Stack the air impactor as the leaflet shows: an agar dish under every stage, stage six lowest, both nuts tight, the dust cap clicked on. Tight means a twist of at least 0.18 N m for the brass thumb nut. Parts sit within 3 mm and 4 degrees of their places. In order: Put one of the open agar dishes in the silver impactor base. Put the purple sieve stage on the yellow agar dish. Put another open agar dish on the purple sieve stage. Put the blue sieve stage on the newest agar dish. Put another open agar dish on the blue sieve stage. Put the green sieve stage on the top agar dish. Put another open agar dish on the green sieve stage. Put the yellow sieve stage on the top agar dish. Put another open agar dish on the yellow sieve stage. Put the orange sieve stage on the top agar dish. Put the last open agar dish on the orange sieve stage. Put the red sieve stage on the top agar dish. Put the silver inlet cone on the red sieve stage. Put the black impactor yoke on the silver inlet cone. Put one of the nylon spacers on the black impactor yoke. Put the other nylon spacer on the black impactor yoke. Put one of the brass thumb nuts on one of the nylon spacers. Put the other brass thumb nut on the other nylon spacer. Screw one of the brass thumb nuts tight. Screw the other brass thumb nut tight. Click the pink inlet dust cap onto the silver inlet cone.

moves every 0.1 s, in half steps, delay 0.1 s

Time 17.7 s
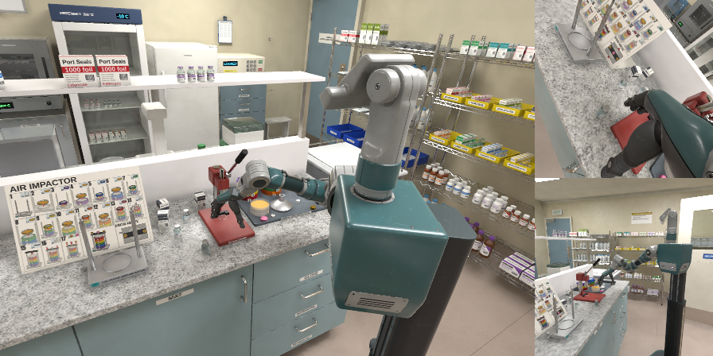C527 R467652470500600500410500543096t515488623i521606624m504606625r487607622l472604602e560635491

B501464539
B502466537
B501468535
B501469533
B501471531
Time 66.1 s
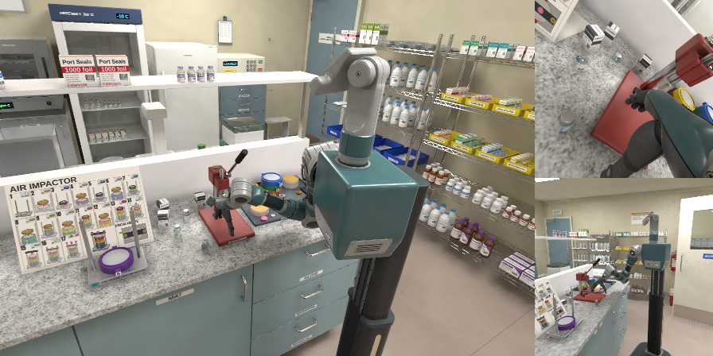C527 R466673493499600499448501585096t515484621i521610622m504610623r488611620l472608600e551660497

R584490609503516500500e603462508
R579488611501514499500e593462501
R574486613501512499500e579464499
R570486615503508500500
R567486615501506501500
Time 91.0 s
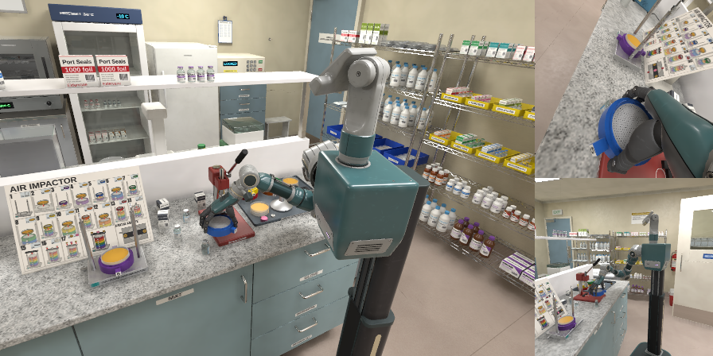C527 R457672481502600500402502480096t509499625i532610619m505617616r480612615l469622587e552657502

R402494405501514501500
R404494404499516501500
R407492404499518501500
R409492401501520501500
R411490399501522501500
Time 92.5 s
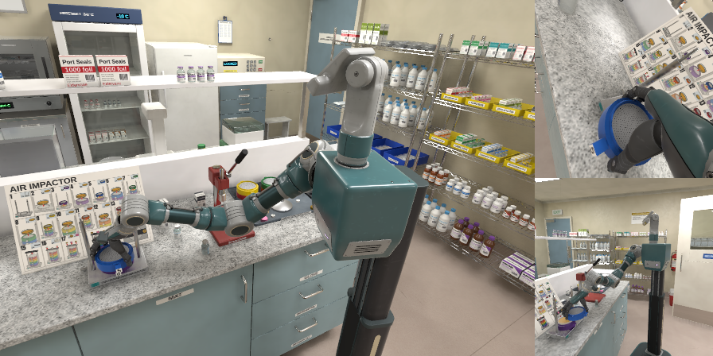C527 R386668434502600500406502533096t509499625i532610619m505617616r480612615l469622587e480646461

R464518568
R475522551
R488520527t500510501
R496516513t499511501
R501508504t498511501
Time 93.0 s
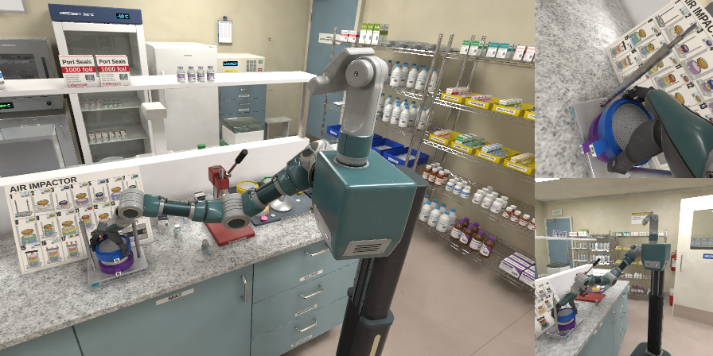C527 R378674448502600499406502533096t509499624i532610619m505617616r480612615l469622587e478643466

Rt497511501
Rt496511501
R504498499
hold
R503502497501502501500
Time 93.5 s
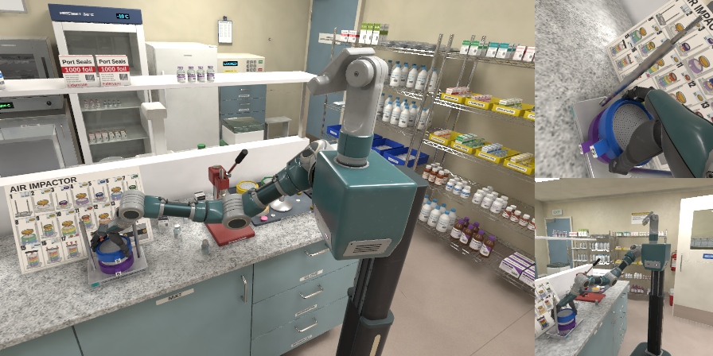C527 R378674448502600499406502533096t507499624i532610619m505617616r480612615l469622587e478643466

R501504499500506503500
R503508497500506503500
R503508497500506503500
R503508497501506501500
R504508499
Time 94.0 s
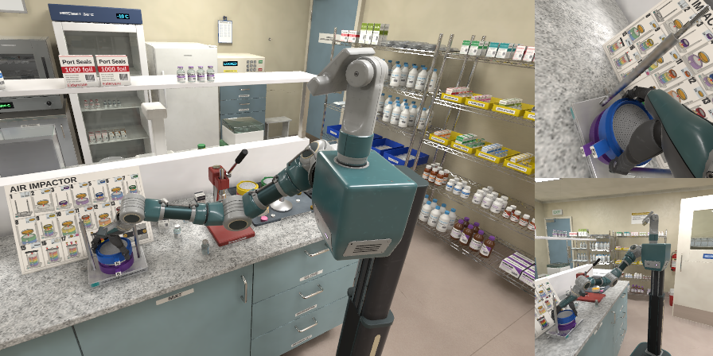C527 R377677448500600500408500538096t507499624i532609619m505617616r480612615l469622587e479644465

R504506499
R504506499
R503506497
R503506497
R501504499
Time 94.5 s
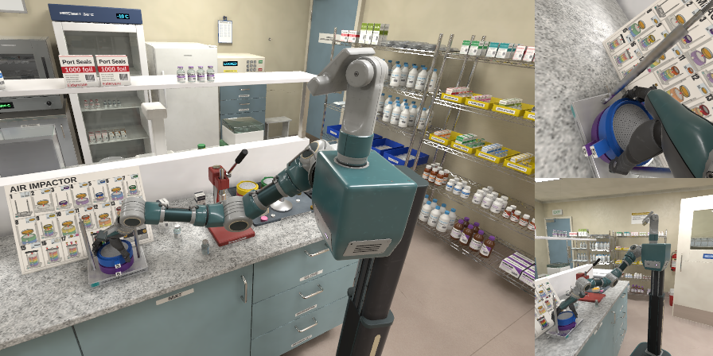C527 R378679448500600500408500538096t507499624i532609619m505617616r480612615l469622587e479645465

R503504500
R503504500
R504506499
hold
R501498499
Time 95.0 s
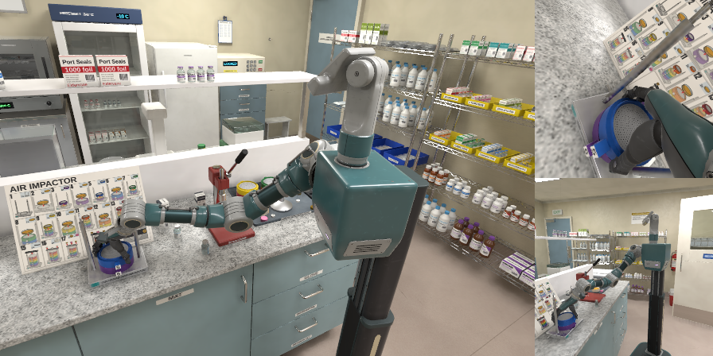C527 R378681448499600500408500538096t507499624i532609619m505617616r480612615l469622587e480645465

hold
R504498499
R504498499
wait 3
R503496497
hold
R504498496
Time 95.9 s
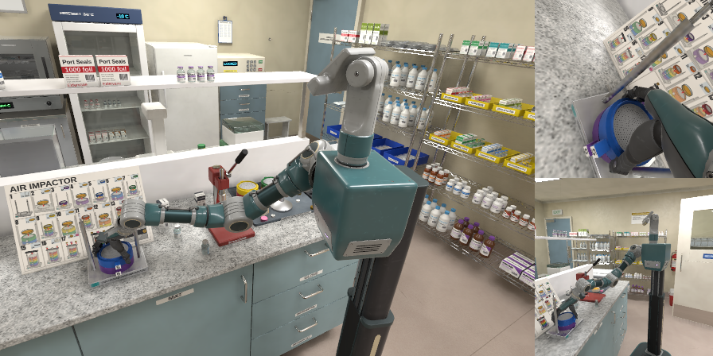C527 R378680448500600500408500538096t506499624i532609619m505617616r480612615l469622587e479645465

hold
R503498497
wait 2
Rt501505501i500499500m500498500r500497501l501500500
Rt501500500i500500501m500500501r500500501l499500500
Rt500499499i500501499m500501499r500501499l500501499
Rt499499499i500502498m500502498r500502498l500502498
Rt499498499i500503498m500503498
Rt502497500i500504498m500503498r499503498l500502497
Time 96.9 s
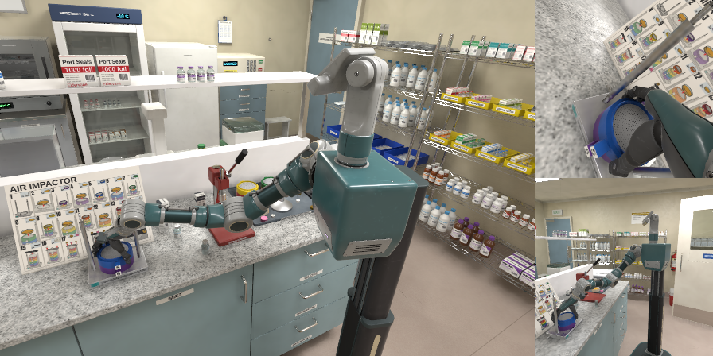C527 R378680447500600500408500538096t507497623i532611618m504618614r480614614l468623586e479645465

Rt504485496i496512493m500508495r501510494l501502498
Rt503474488i494513493m500508495r503510495
Rt503475487i493513493m500508496r504508496l502501498
Rt503482488i493508495r505508495l501501498
Rt504492493r504506496
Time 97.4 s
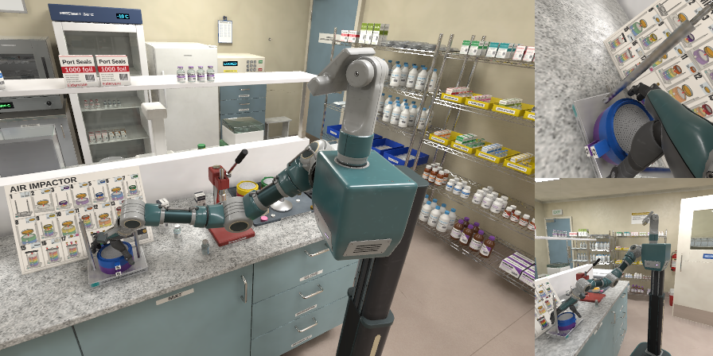C527 R378680447500600500408500538096t510473614i527625610m504628609r483624609l469624584e479645465

Rt504495496i497502498l500501499
R500492500t503505505i498493506m500495505r501494506l502496505
R493482502t501512509i499488509m500489509r501489509l503491510
R492468503t500512509i500488510m500488510r501489509l502491510
R494456500t500509506i500488509m500487509r500488508l501492508
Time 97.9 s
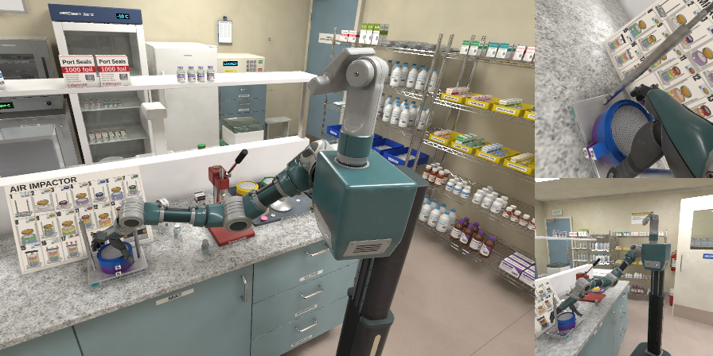C527 R376678448500600500408500539096t515473614i521621614m504623615r487622612l471619590e478643465

R507452482t500504502i500492505m500495503r500493505l500491508
R526462453t500503501i500493504m500494503l500496504
R546476424t500503501m500496502r500497502l500495503
R558486406t500504503
R569492411500502500500t500503501i500495502m500497501e515518487
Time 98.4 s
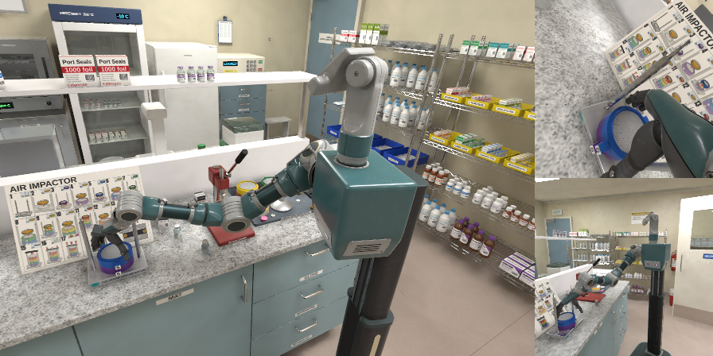C527 R380670440500600500408500539096t515480619i521611622m504612622r488613618l472610599e478644462

R581498437500506500500t500495498i500499500m500500501e523522508
R592502486500510500500t500501500m500501500e541540515
R604508531500512497500i500502499m499500500l499504498e561552529
R604510568500516497500
R597510592501518499500i500501500
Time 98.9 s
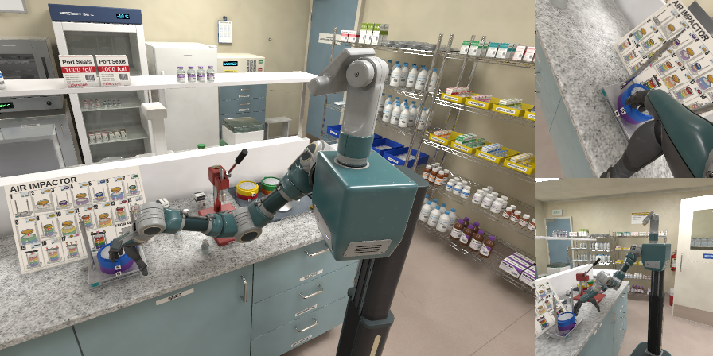C527 R402669429499600500410499544096t515482620i521609622m504611623r488611619l472606601e488654463

R591512602501518499500l501500500
R589510603501520499500l500499500
R591508602501522499500
R593508602501524499500l500501500
R595506600500526497500l500502499e589502567
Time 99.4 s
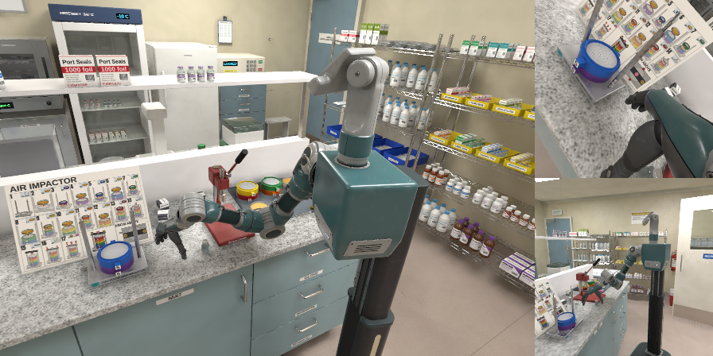C527 R429672457499600500421499561096t515484621i521610622m504610623r488611619l472606601e515663484

R596504599500528497500e590496562
R596502599501530499500
R598502598501530499500
R598500595501530499500
R598500598501530499500
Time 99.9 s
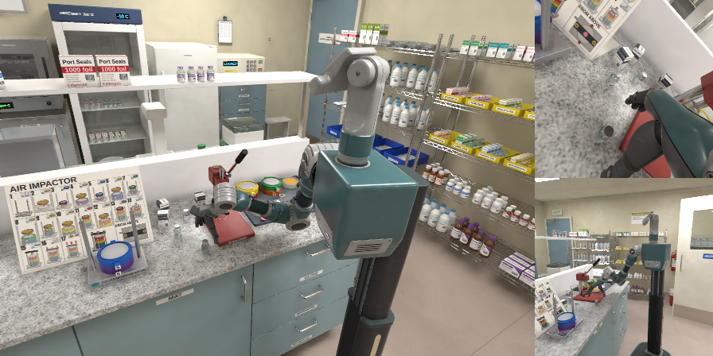C527 R452673480499600499437500578096t515484621i521610622m504610623r488611619l472608600e535662495

R595498600503530500500
R592498603503528500500e605472518
R588498605501524499500
R585498608501522499500
R581496609501520499500
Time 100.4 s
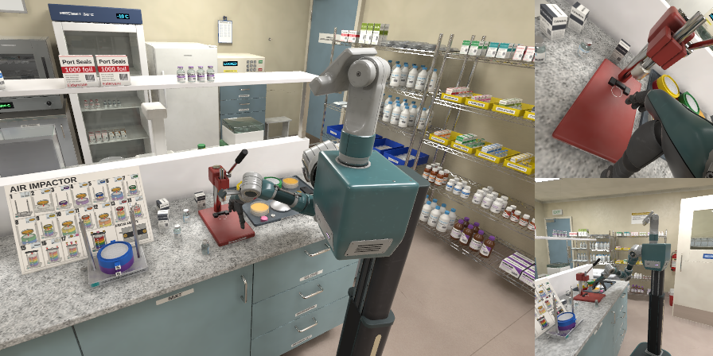C527 R476673507499600499458500591096t515484621i521610622m504610623r488611619l472608600e563657499

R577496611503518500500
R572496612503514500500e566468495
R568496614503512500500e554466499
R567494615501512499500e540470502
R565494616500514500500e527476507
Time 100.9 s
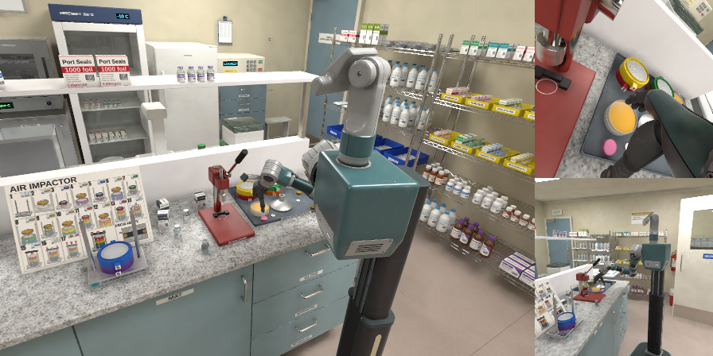C527 R496673537500600500472500596096t515484621i521610622m504610623r488611619l472608600e583649497

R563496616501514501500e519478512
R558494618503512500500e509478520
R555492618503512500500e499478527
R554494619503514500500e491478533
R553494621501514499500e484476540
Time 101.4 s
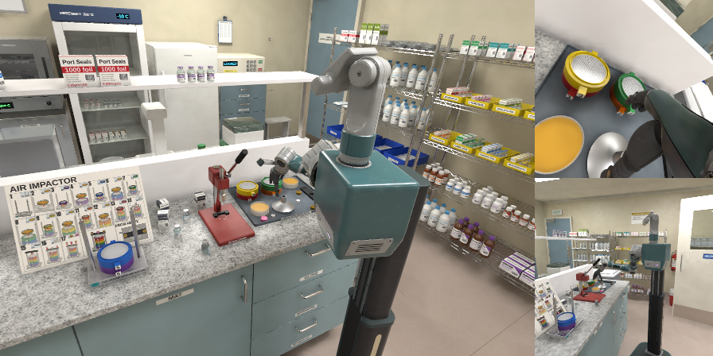C527 R513671569500600499483501599096t515484621i521610622m504610623r488611619l472608600e587642501

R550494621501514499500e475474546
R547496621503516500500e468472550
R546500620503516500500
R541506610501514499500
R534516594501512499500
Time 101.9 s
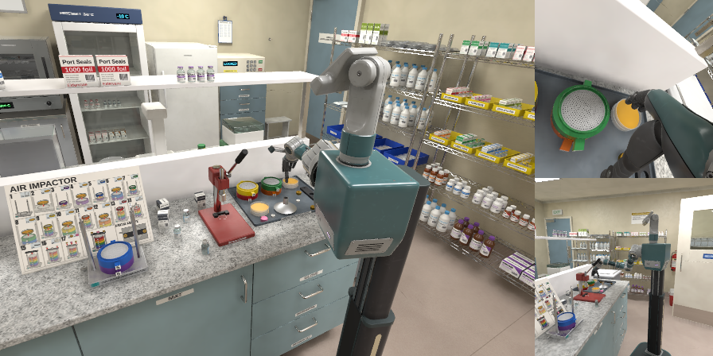C527 R527670602499600499497501600096t515484621i521610622m504610623r488611619l472608600e581635513

R527526573504510499500
R519536549504506499500
R510536527503504497500
R502528510501502499500
R499516501
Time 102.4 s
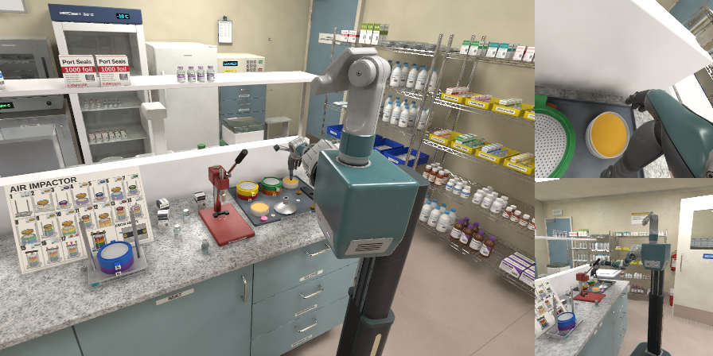C527 R534678620500600499504501600096t515484621i521610622m504610623r488611619l472608600e572632520

hold
hold
hold
R496508496t500504503i500493503m500495503r500495502l500493504
R494520497t500510504i500488503m500490502r500489502l500489506
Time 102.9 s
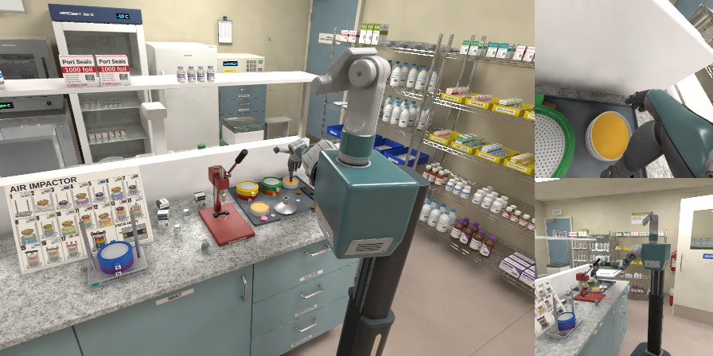C527 R534681621500600500504500600096t515484621i521609623m504609624r488610620l472607601e571632520

R494530497t500511504i500488503m500489502r500489502l500490506
R496532496t500512502i500492501m500489500r500490501l500496503
R496526496t500505500i500495500m500495500r500494500
R499516496t500502499i500496500m500495500r500494500l500497501
Rt500502499i500497500m500496500r500496500l500497501
